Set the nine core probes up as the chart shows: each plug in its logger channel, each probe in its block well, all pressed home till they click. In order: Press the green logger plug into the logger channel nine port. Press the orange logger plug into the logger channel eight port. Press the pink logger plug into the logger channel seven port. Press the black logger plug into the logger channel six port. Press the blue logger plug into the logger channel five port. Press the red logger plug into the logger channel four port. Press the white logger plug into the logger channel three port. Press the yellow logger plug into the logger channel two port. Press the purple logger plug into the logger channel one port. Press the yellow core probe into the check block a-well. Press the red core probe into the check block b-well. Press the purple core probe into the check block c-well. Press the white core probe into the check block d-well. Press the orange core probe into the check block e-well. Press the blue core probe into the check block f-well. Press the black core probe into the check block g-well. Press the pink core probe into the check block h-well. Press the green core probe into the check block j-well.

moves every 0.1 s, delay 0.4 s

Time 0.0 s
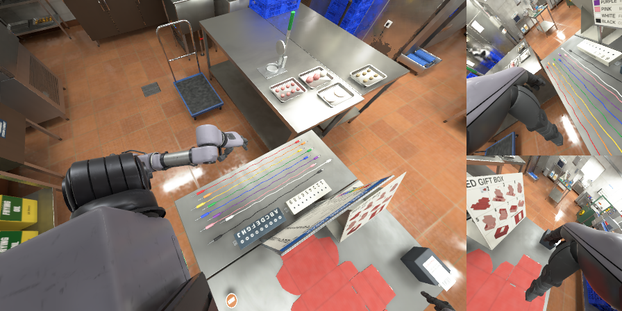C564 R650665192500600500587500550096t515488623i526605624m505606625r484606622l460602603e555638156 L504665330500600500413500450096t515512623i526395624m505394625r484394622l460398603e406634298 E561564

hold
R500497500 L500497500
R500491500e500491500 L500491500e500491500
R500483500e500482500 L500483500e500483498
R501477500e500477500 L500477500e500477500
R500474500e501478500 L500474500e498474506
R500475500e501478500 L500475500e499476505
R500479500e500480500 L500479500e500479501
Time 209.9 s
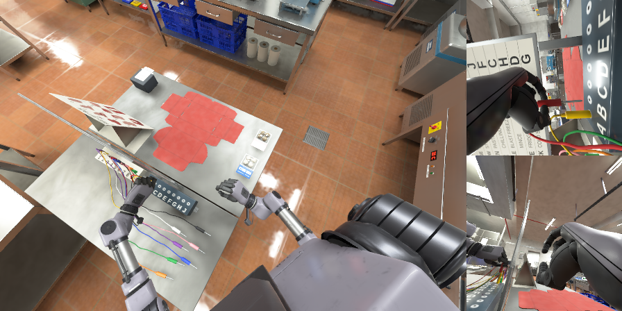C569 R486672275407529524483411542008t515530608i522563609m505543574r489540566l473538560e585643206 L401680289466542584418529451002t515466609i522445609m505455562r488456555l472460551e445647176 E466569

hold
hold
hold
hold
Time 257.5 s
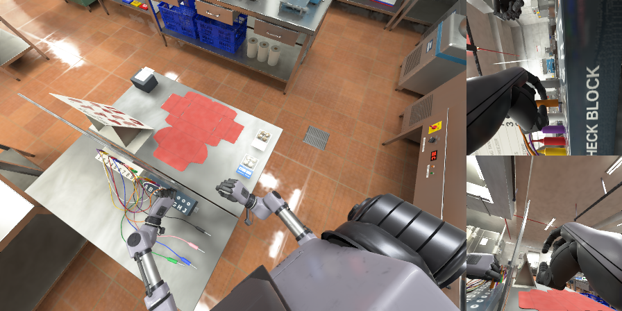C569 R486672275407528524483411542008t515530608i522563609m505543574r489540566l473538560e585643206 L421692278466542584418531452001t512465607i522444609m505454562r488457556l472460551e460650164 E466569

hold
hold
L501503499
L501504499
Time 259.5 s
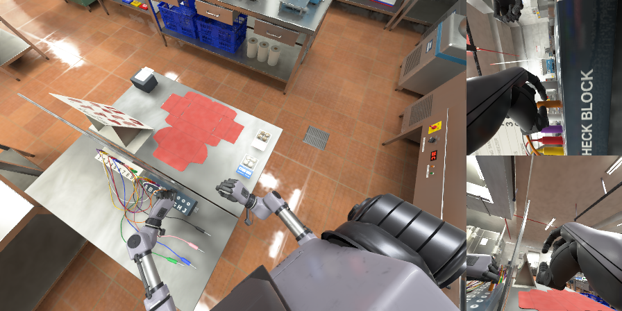C569 R486671275407529524483411542008t515530608i522563609m505543574r489540566l473538560e585643206 L421694276466542584418531452004t511467607i522443609m505454562r488457556l472460551e460650162 E466569

L508495459483493484500t502500501m500500506r500501505
L507498463482493483500m500501505r500501505l500500503
L507500464482493483500t501500500m500501504r500501504l500500502
L506501466482493483500
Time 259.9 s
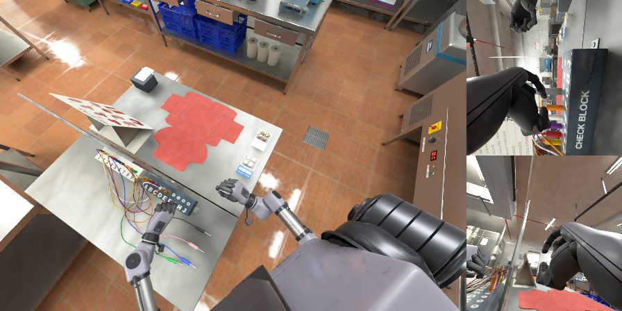C569 R486671275407528524483411542008t515530608i522563609m505543574r489540566l473538560e585643206 L425689259468555577424533445008t513470607i522438609m505455567r488458559l473461554e461644144 E466569

L506503467482492483500
L506504469482492483500
L506506470482493484500
L505507470482493483500
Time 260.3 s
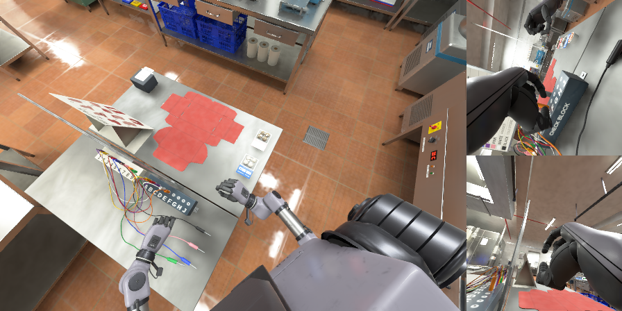C569 R486672275407528524483411542008t515530608i522563609m505543574r489540566l473538560e585643206 L429689241478579557439534429009t515470608i522437609m505456573r489459565l473462559e460636129 E466569

L504508471482493483500
L504510472482493483500
L505512473482493483500
L505515474482493483500
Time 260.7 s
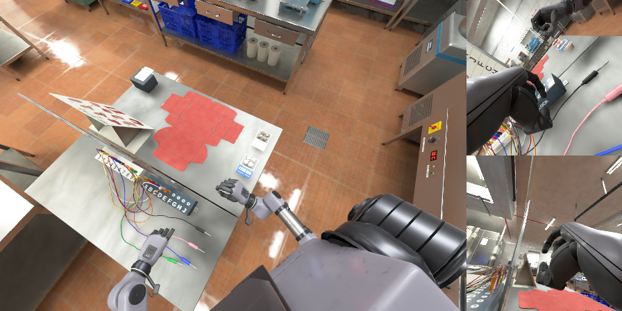C569 R486672275407529524483411542008t515530608i522563609m505543574r489540566l473538560e585643206 L432691226495595532455526415009t515470608i522437609m505456574r489460566l473462559e455628121 E466569

L504517476482494484500
L503518481485495486500
L502518487488496489500
L502517491493497494500
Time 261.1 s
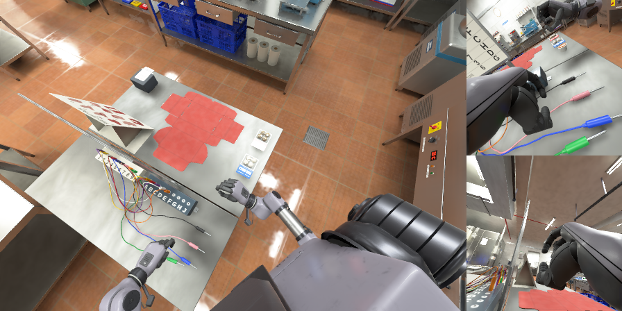C569 R486672275407529524483411542008t515530608i522563609m505543574r489540566l473538560e585643206 L435695213518598507470512405009t515470608i522437609m505456574r489460566l473462559e448623118 E466569

L502515495497499498500
L501511497
L500506500
hold
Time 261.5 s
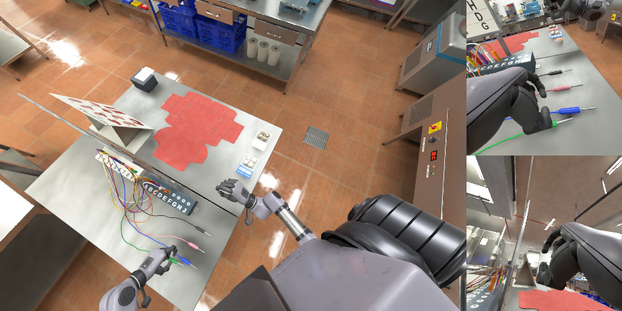C569 R486672275407529524483411542008t515530608i522563609m505543574r489540566l473538560e585642206 L437703203538592488479496402009t515470608i522437609m505456574r489460566l473462559e448626122 E466569

hold
L500500500
hold
hold
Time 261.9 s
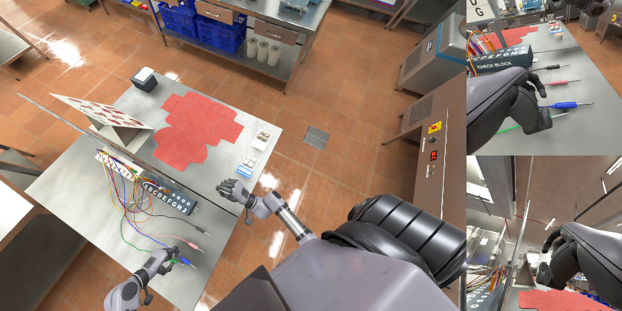C569 R486672275407529524483411542008t515530608i522563609m505543574r489540566l473538560e585642206 L438708202540590486479494402009t515470608i522437609m505456574r489460566l473462559e450629124 E466569

L507503499500501500500
L513506498500503500500
L517508498500504500500
L515509498500503500500
L512511496500502500500
L509512495
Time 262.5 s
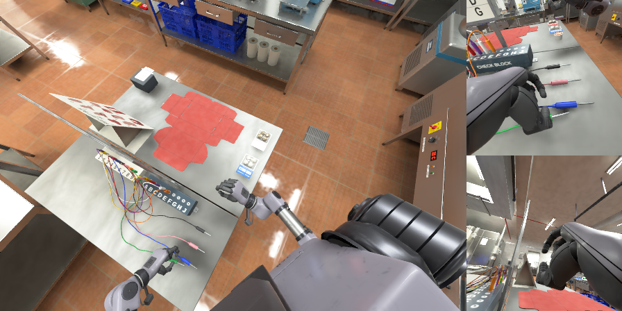C569 R486672275407528524483411542008t515530608i522563609m505543574r489540566l473538560e585643206 L439708202540590485479494402009t515470608i522437609m505456574r489460566l473462559e451630124 E466569

L506512496
L503509499
L501506500
L500504500
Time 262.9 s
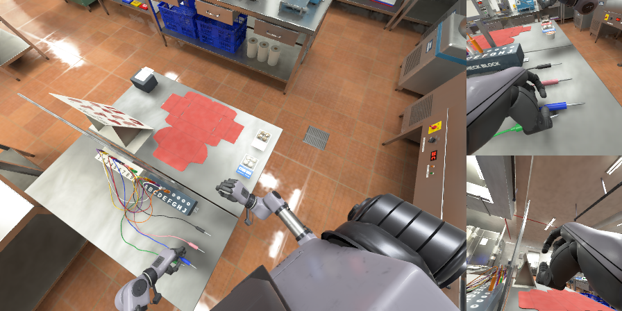C569 R486672275407529524483411542008t515530608i522563609m505543574r489540566l473538560e585643206 L445712201539590484474494404009t515470608i522437609m505456574r489460566l473462559e458633126 E466569

L500504499
Lt498501502
hold
Lt497502503
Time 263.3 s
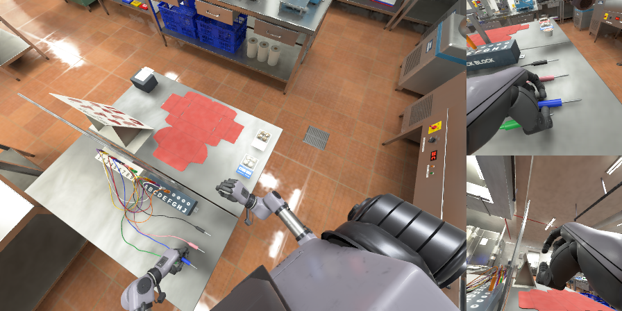C569 R486672275407529524483411542008t515530608i522563609m505543574r489540566l473538560e585642206 L447716200539590484474494404008t516470608i522437609m505456574r489460566l473462559e461635127 E466569

Lt497503503
Lt496503503
L501501499t496504503
L501499499
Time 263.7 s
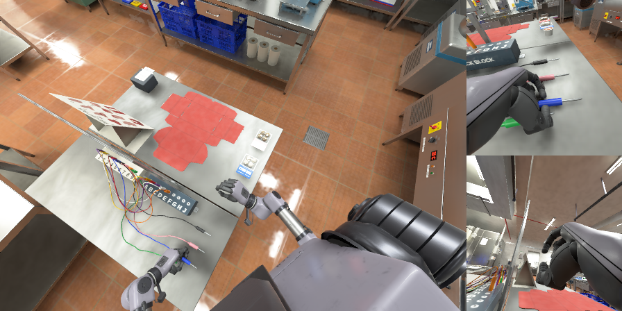C569 R486672275407528524483411542008t515530608i522563609m505543574r489540566l473538560e585643206 L447716200539590483474493404007t517469607i522437609m505456574r489460566l473462559e461635127 E466569

L500494499t496504502
L499490499
L499490499t500500499
L499491501t502498498
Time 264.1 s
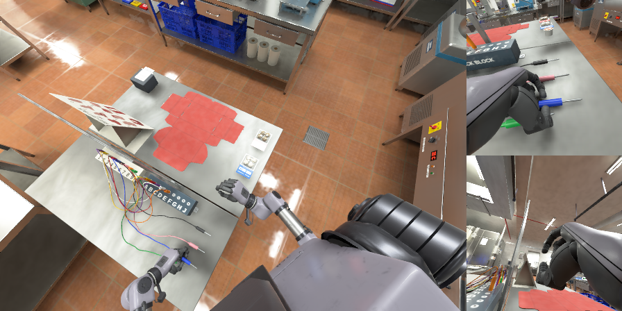C569 R486672275407528524483411542008t515530608i522563609m505543574r489540566l473538560e585643206 L447716200539591483474493404008t516469608i522437609m505456574r489460566l473462559e461635127 E466569

L496490503
L491489504500499500500t502498499
L487491505500497500500
L486493506500496500500
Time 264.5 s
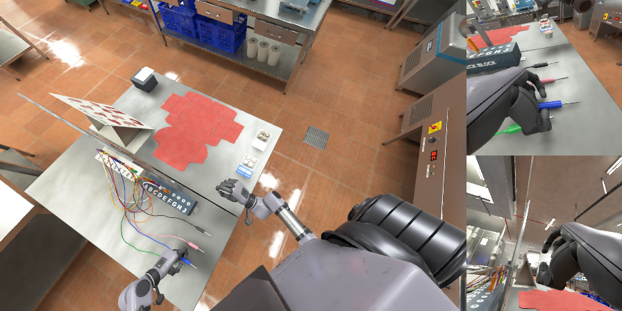C569 R486671275407529524483411542008t515530608i522563609m505543574r489540566l473538560e585642206 L446712200539591484474494404011t513473610i522437609m505456574r489460566l473462559e460633125 E466569

L489497506500497500500
L492499505500498500500
L496501502
L498501500500499500500
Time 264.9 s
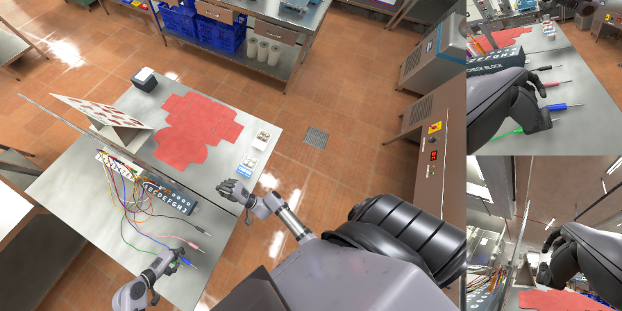C569 R486671275407528524483411542008t515530608i522563609m505543574r489540566l473538560e585643206 L443708201539591484476494403009t515470608i522437609m505456574r489460566l473462559e455630124 E466569

hold
hold
hold
L509503496
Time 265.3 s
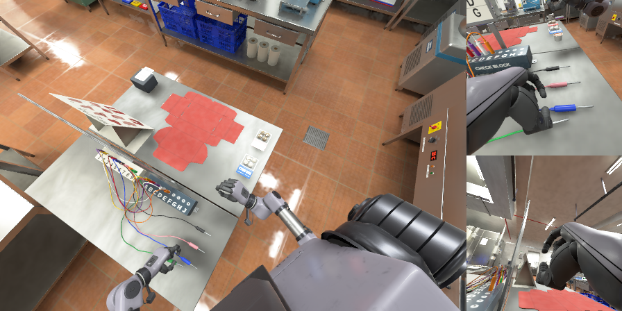C569 R486672275407529524483411542008t515530608i522563609m505543574r489540566l473538560e585643206 L439708203540590486479494402009t516470608i522437609m505456574r489460566l473462559e452630125 E466569

L517507492
L522508490
L520508491
L515510493
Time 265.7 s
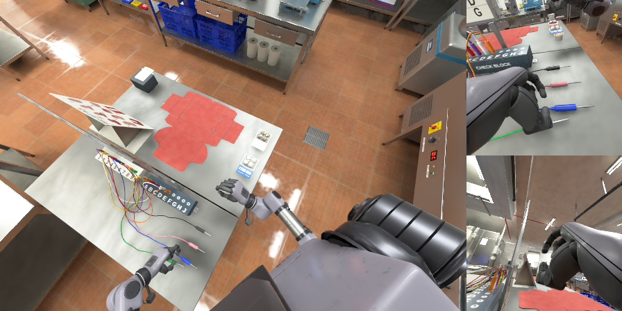C569 R486672275407529524483411542008t515530608i522563609m505543574r489540566l473538560e585643206 L440708203540591486480494402009t516470608i522437609m505456574r489460566l473462559e452630124 E466569

L511513494
L506511497
L502509499
L500506500
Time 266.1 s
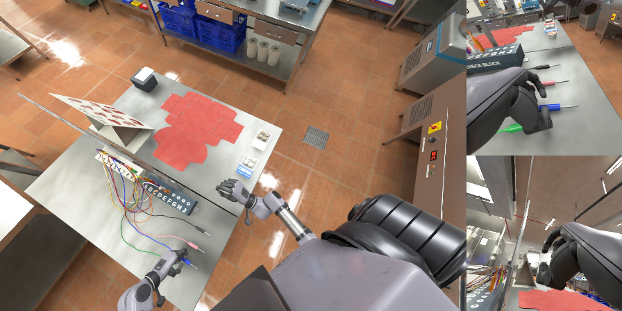C569 R486672275407529524483411542008t515530608i522563609m505543574r489540566l473538560e585643206 L448711199540591486480494402009t516470608i522437609m505456574r489460566l473462559e460630122 E466569

L500504500
hold
hold
Lm500500502
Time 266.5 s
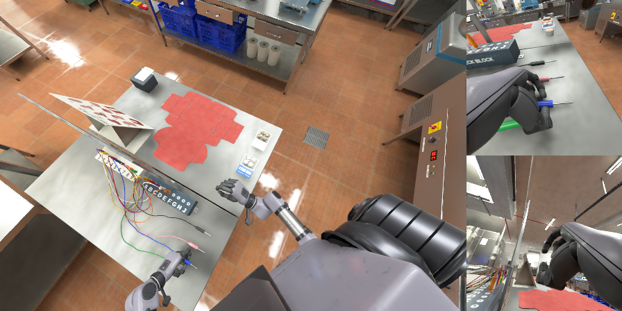C569 R486672275407529524483411542008t515530608i522563609m505543574r489540566l473538560e585642206 L450716198540591486480494402009t516470608i522437609m505456574r489460566l473462559e464632123 E466569

Li500501500
L500501499500500499500t500497500i500504500
Lt500496500i500504500m500500501
Lt500496500i500504500
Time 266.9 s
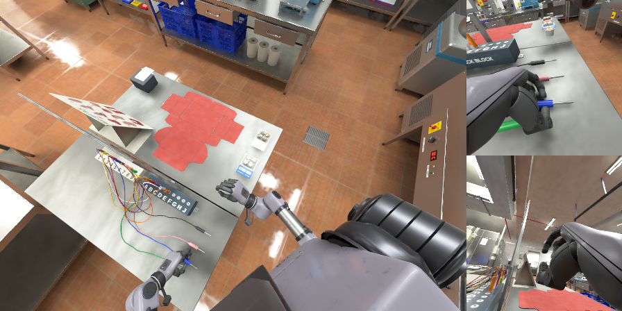C569 R486672275407529524483411542008t515530608i522563609m505543574r489540566l473538560e585643206 L450716198540591486480494402009t516470608i522437609m505456573r489460566l473462559e465633124 E466569

Lt500502500i500505500
Lt500502500
Li500505500
Lt500497499i500502499
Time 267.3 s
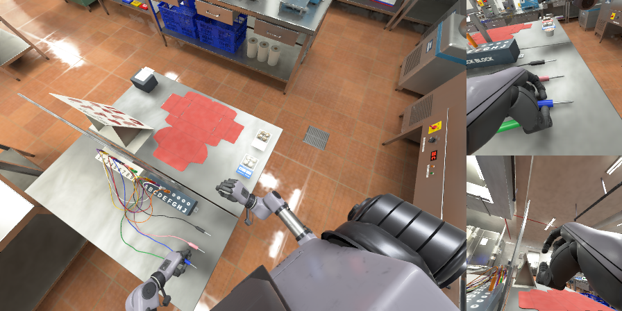C569 R486672275407528524483411542008t515530608i522563609m505543574r489540566l473538560e585643206 L450716198540590486480494402006t516468608i522440609m505456573r489460566l473462559e464633124 E466569

Lt501492497i500504496m500500498r500500497l500500498
Lt501489496i499507495m500500497
Lm500500497r500500497l500500497
L501499500t501492498i499506498m500500497r500500497
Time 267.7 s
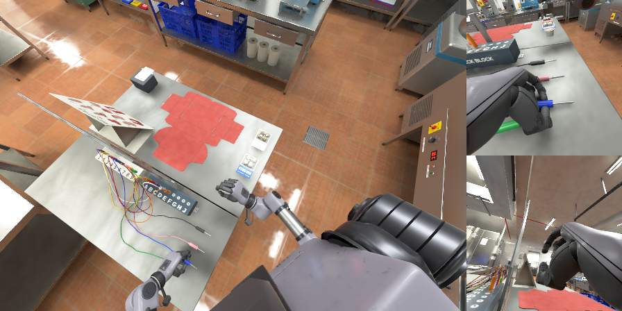C569 R486672275407529524483411542008t515530608i522563609m505543574r489540566l473538560e585643206 L450716198540590486480494402004t516470608i522445610m505457573r489460566l473462559e464633124 E466569

L502496499t501496499i500503499m500500497l500500498
L505495497m500500497r500500497l500500498
L509495495i500504498m500500497r500500497l500500498
L511499494m500500497l500500498
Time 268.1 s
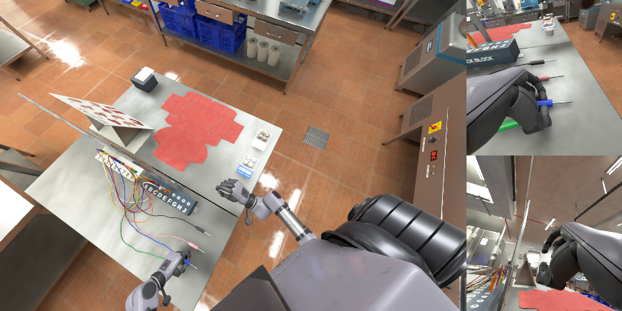C569 R486672275407529524483411542008t515530608i522563609m505543574r489540566l473538560e585642206 L450716198541590486480494402002t515467608i522445609m505457570r489460563l473462557e464633124 E466569

L510503494
L507505497m500499498r500499498l500499498
L503505498
L501503499
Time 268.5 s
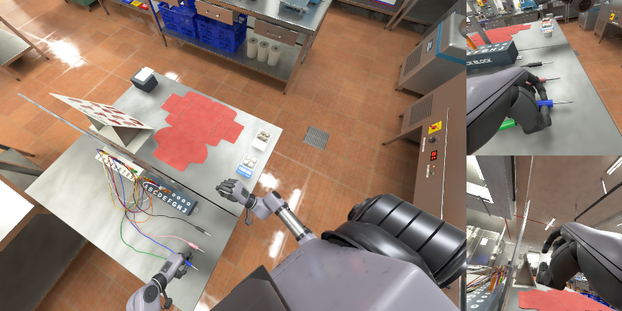C569 R486671275407528524483411542008t515530608i522563609m505543574r489540566l473538560e585643206 L453714196540590486480494402002t515467608i522444609m505456566r489460559l473462554e465631122 E466569

Lt501495498r500499499l500499499
Lt501494498i500505498
Lt501493497i499506497m500500499r500499499l500499499
L500501500t501494497
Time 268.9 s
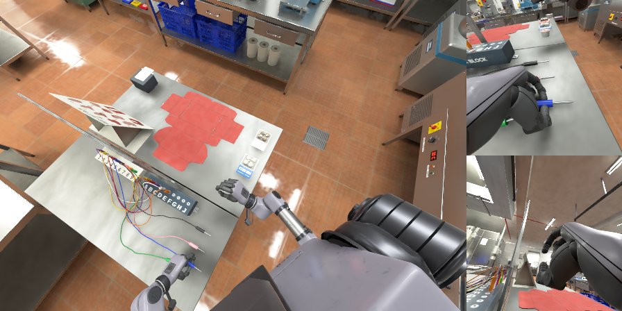C569 R486672275407529524483411542008t515530608i522563609m505543574r489540566l473538560e585643206 L456716195541590486480494402003t515467608i522444609m505455564r488459557l473461552e468631121 E466569

Lt501497499i500502499
Lt500501500i500499500m500500501r500500501l500500501
Lm500500501
Lt500501500i500499500
Lt500501500i500499500
Lt500503500i500498500
Lt500505500i500496500
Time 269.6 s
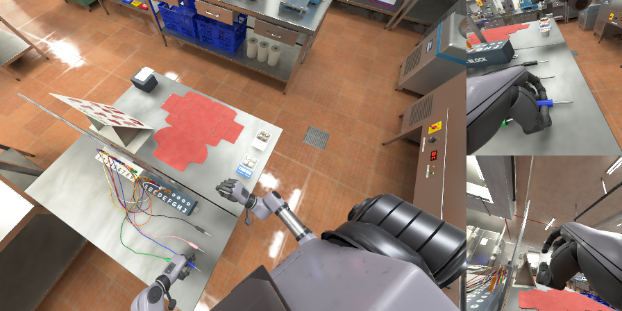C569 R486672275407529524483411542008t515530608i522563609m505543574r489540566l473538560e585643206 L456716195541590486480494402003t515468608i522444609m505455563r488458556l472460551e468631121 E466569

hold
Lt500502500i500498500
Lt500499500i500498500m500501505r500502504l500502503
Lt500497500m500501507r500501505l500501504
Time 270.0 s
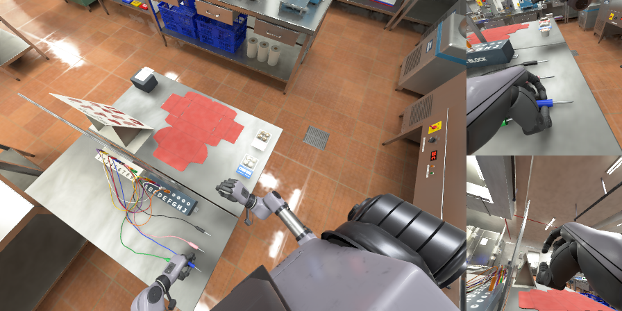C569 R486672275407529524483411542008t515530608i522563609m505543574r489540566l473538560e585643206 L456716195541590486480494402006t515469608i522442609m505455564r488458557l472460552e468631121 E466569

L500498500m500501507r500501505l500501505
L500495500m500500505r500501505l500501504
L500491500m500500504r500501504l500501503
L500490500
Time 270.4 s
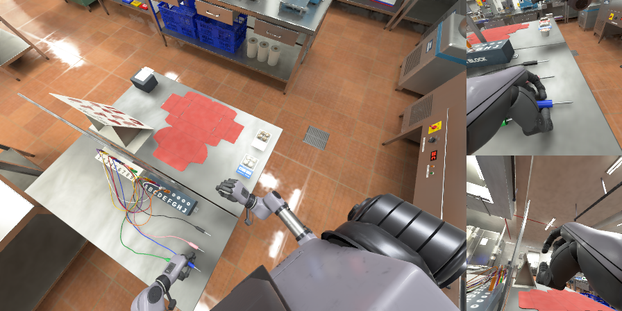C569 R486672275407529524483411542008t515530608i522563609m505543574r489540566l473538560e585643206 L456716195541590486480494402011t515473608i522439609m505456565r488458558l472461553e469631121 E466569

L498490500r500500502l500500501
L493489503r500500501
L487487507500501500500
L483489510500502500500
